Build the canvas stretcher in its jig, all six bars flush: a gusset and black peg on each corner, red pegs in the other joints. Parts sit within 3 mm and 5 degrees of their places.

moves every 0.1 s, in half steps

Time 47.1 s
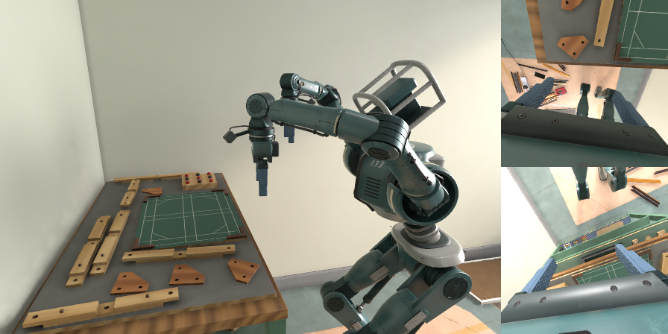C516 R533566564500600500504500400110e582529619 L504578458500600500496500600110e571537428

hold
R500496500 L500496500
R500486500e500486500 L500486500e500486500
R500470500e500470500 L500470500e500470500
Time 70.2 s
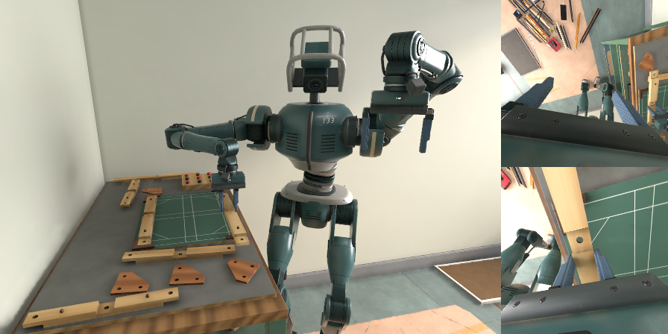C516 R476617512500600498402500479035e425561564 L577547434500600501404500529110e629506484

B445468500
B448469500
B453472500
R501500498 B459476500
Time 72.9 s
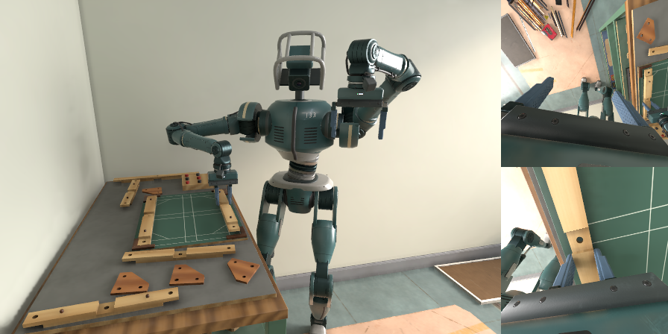C516 R469627547501600497402500479035e416565602 L569547469500600500404500529110e620506523

R503508504504500500500
R504508502504500500500
R508506502
R508504502
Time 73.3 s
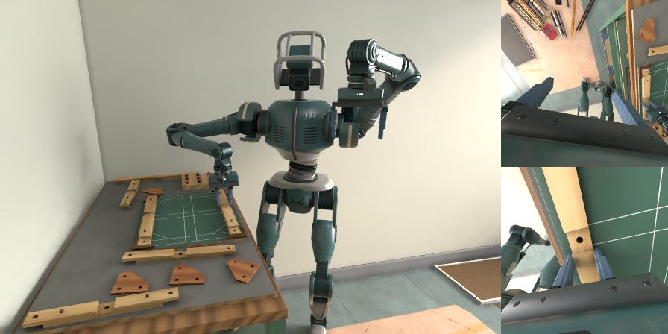C516 R470628547500600501402501478035e417566600 L569547469500600501404500529110e620506523

R506502501
R503502499
hold
hold
R502502501500500500517
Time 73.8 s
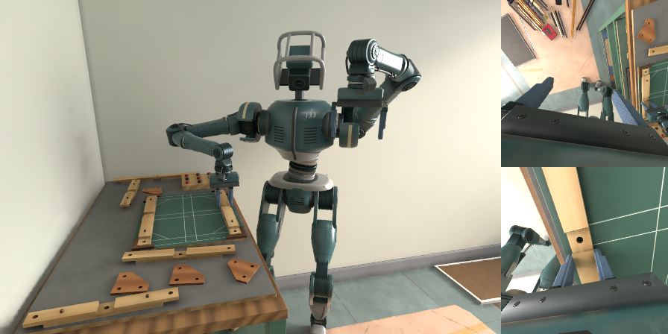C516 R470629547500600501402500479035e417566599 L569547469500600500404500529110e620506523

hold
hold
hold
hold
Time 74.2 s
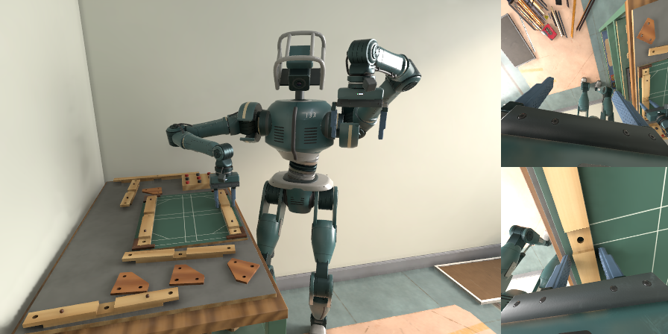C516 R471629547500600501402500479052e417566599 L569547469500600500404500529110e620506523

hold
R500490500
R500474500
R490460493500506500500
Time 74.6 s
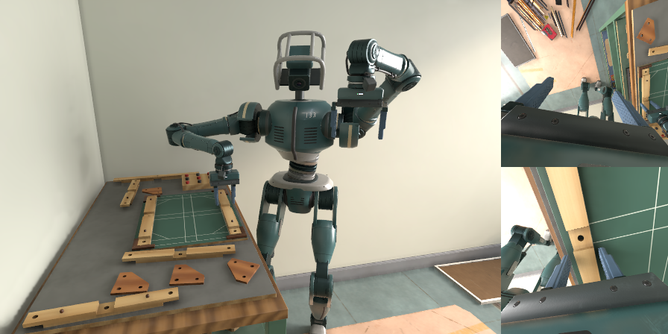C516 R470625547500600501402500479052e417566599 L569547469500600500404500529110e620506523

R471456483500516500500
R446460469500530500500
R422468454500544500500
R409476445500554500500
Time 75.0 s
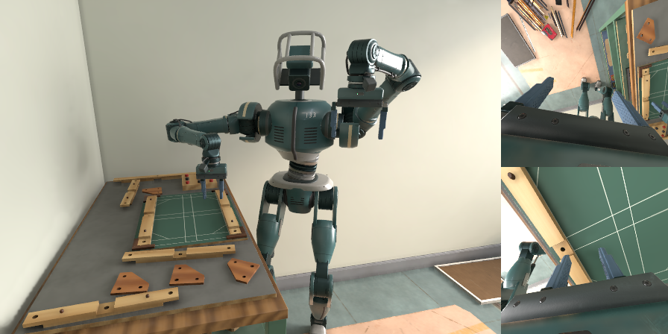C516 R460618541500600500400500500052e416562602 L569547469500600500404500529110e620506523

R403484443500558500500
R403490443500560500500
R405494444500562500500e503494481
R403498443499562502500e504494473
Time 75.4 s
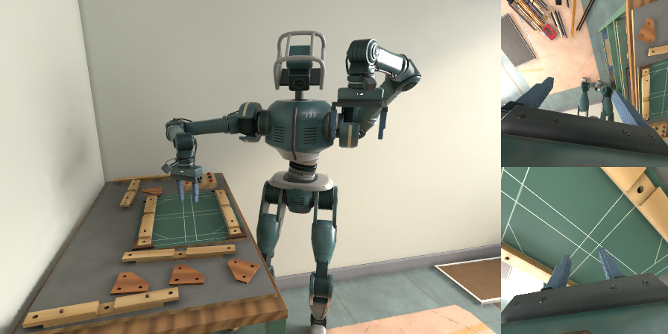C516 R436615527501600501413501549052e416561600 L569547469500600500404500529110e620506523

R403502443499562502500e507500463
R403508443500562500500e510502458
R404508441500560500500
R406510442499558502500
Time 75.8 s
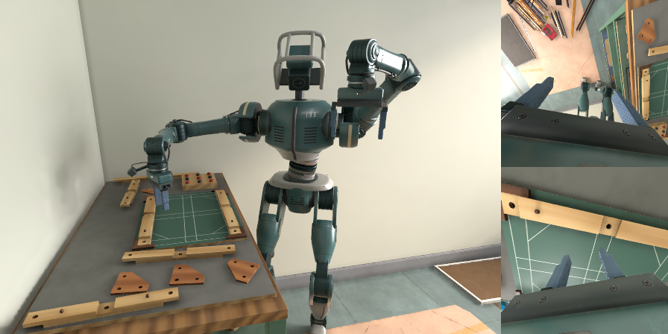C516 R415617515502600501444500583052e418561591 L569547469500600500404500530110e620506523

R412512444499556502500
R425512453499546502500
R444510465501534503500
R464506478501522503500
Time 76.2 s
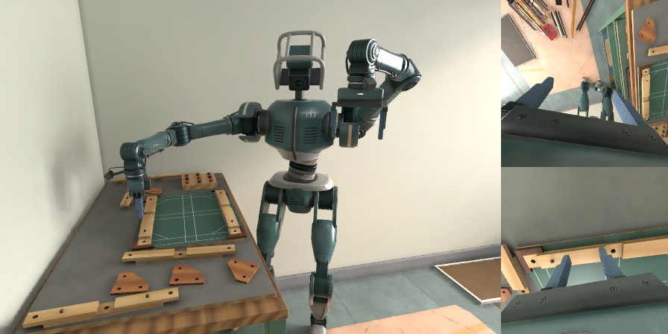C516 R400619507501600501472499596052e424562578 L569547469500600500404500529110e620506523

hold
hold
hold
B502501500
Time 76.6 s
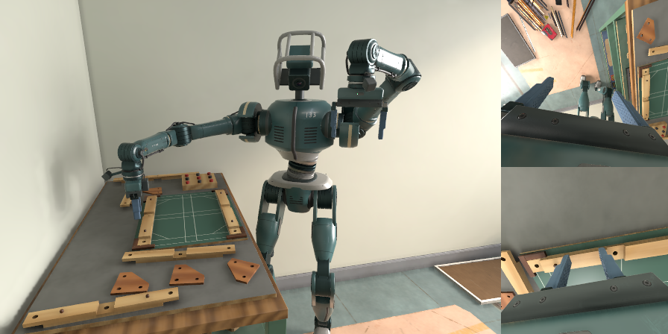C516 R400619506501600501474499597052e425562576 L569547469500600500404500529110e620506523

B508505500
B517510500
B525515500
R500502496 B533519500
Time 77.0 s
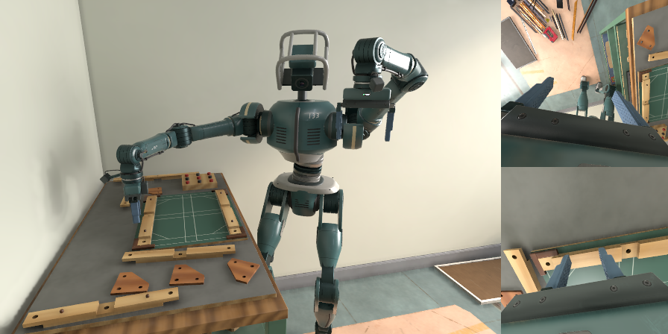C516 R402619497500600501474499597052e426562569 L572546460500600500404500529110e622506515

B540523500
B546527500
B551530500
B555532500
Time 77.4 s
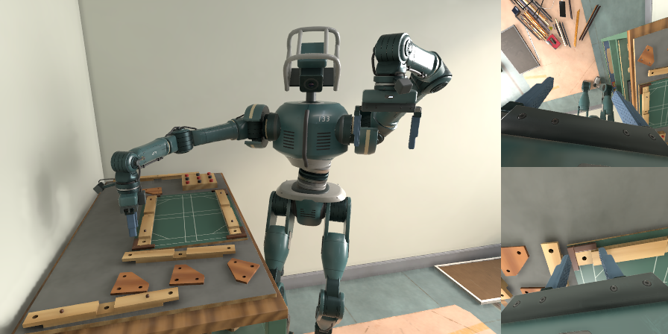C516 R407619473500600501474499597052e432562547 L577546437500600500404500529110e627506493

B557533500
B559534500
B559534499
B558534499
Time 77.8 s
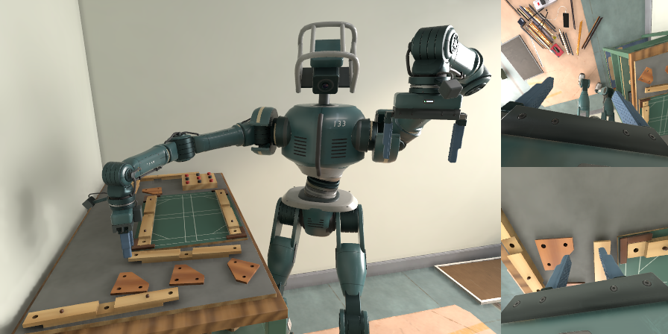C516 R413619448500600501474499597052e438562518 L583547411500600500404500530110e633506465

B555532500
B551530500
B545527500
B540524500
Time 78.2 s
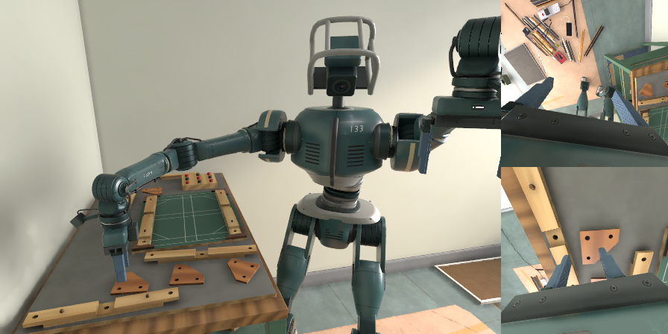C516 R420619420500600501474499597052e444562493 L589547383500600501404500530110e639506439

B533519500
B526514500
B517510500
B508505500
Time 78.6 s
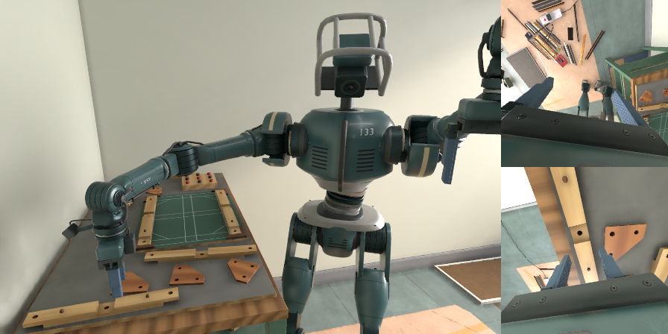C516 R422619409500600501474499597052e447562479 L592547371500600501404500530110e642506426

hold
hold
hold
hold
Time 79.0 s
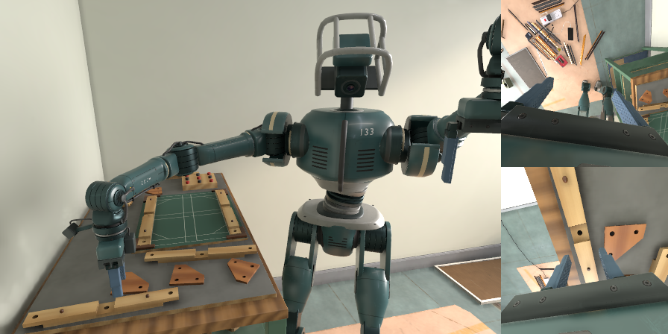C516 R422619409500600501474499597052e447562479 L592547372500600500404500530110e642506425

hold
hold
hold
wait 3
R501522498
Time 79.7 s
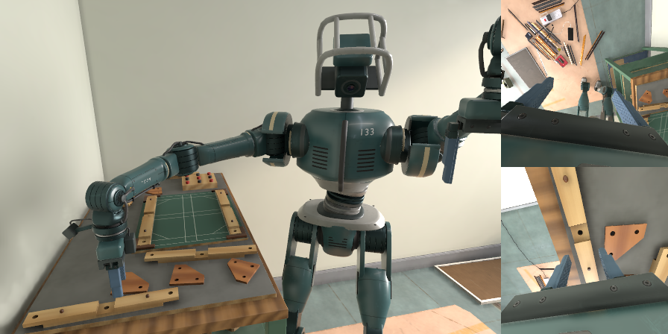C516 R422619409500600501474499597052e447562479 L592547372500600500404500530110e643506425

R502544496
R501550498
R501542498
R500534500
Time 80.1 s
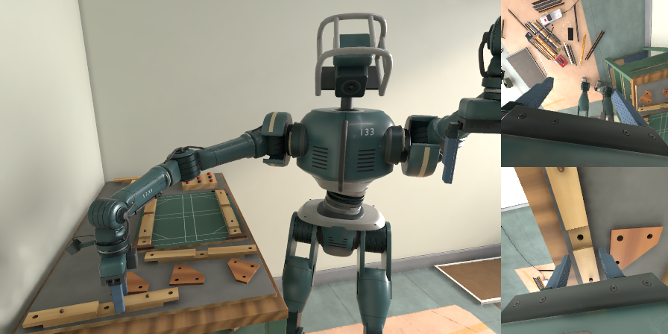C516 R422628408500600501474499597052e449566478 L592547372500600500404500530110e643506425

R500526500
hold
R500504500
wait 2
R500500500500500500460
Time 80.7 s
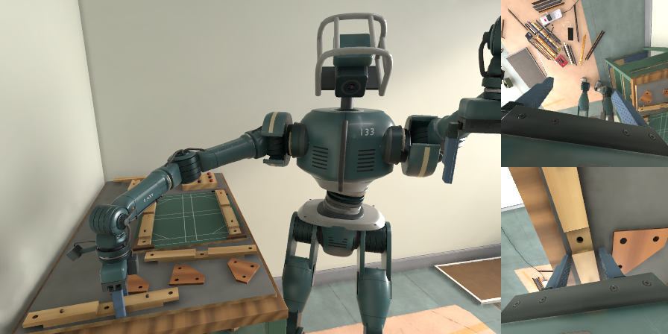C516 R422632409500600501474499597052e449567477 L592547372500600500404500530110e643506425

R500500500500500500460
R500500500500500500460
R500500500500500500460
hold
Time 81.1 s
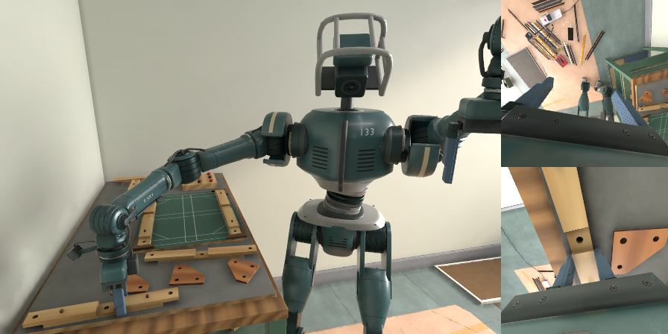C516 R422632409500600501474499597035e449567477 L592547372500600500404500530110e643506425

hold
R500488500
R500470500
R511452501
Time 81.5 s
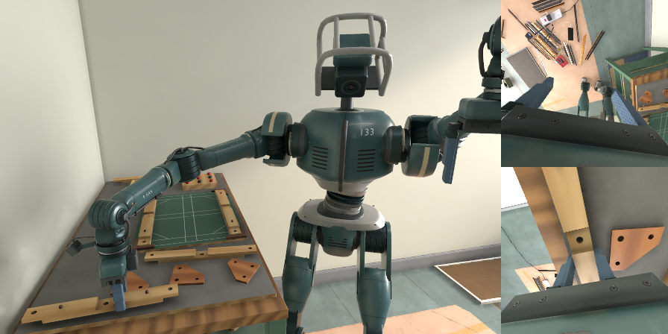C516 R422629408500600501474499597035e449566478 L592547372500600501404500530110e643506425

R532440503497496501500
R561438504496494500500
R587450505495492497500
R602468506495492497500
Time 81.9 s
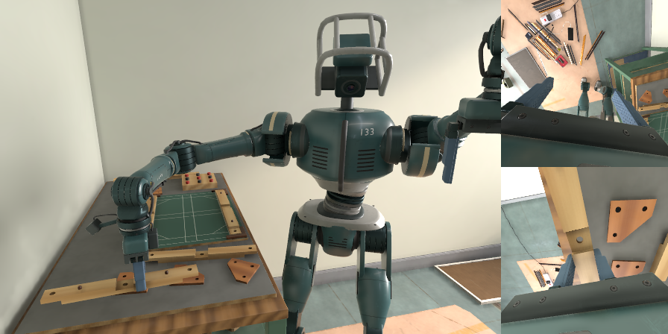C516 R437616409501600497470503595035e445562484 L592547372500600501404500530110e643506425

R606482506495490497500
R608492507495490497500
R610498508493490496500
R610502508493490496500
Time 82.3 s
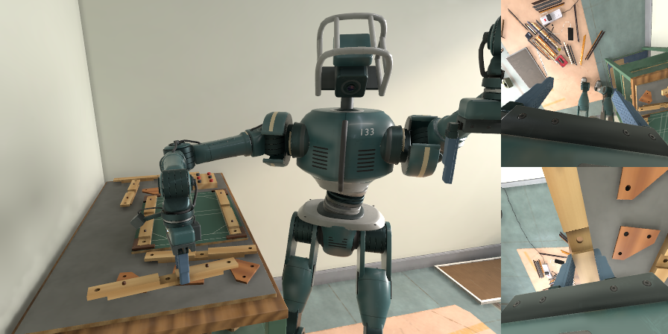C516 R461614410502600492463508592035e443563488 L592547372500600501404500530110e643506425

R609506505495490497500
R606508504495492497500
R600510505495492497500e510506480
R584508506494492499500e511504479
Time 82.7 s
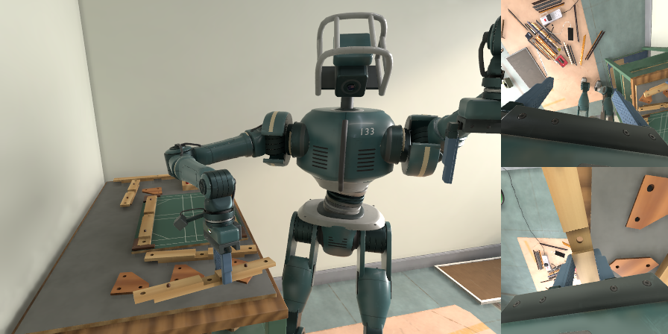C516 R483616411504599488457513589035e445565485 L592546372500600500405500530110e643505425

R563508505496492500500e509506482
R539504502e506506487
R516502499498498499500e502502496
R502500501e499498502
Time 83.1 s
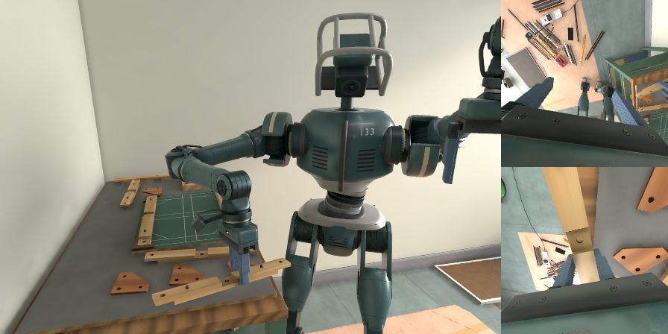C516 R490617412505599486454514588035e446566482 L592547372500600501404500530110e643506425

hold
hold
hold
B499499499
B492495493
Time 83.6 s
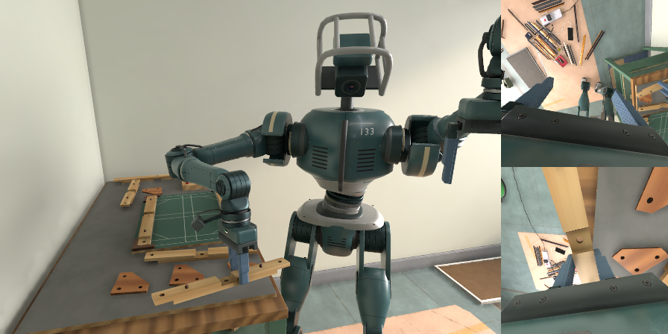C516 R490617412505599486455514588035e446565483 L592547372500600501405500530110e642506425

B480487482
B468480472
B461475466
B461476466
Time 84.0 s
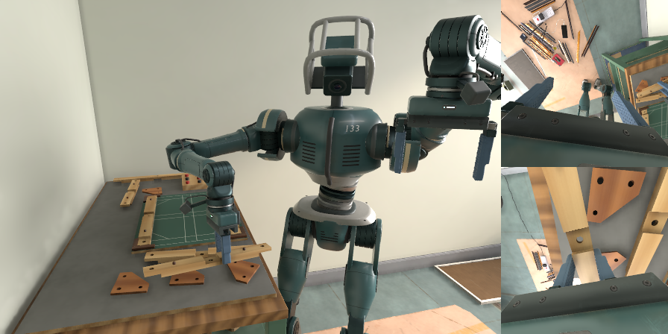C516 R477617436503599486462515592035e441565506 L575546388500600501408500538110e632506434

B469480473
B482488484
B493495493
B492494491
